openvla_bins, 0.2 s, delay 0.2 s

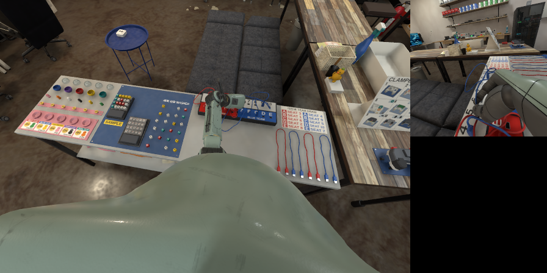R 194 -237 1025, 12 -23 97, 98 16 -8, 0, tips 18 46 148, 24 65 150, 8 52 79, -13 49 71. Base. Camera 877, 0 -47 -88

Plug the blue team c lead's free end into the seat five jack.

128 131 133 128 128 128 1 128 124 130 127 132 130 128 129 128 128 128 128 128 128 128
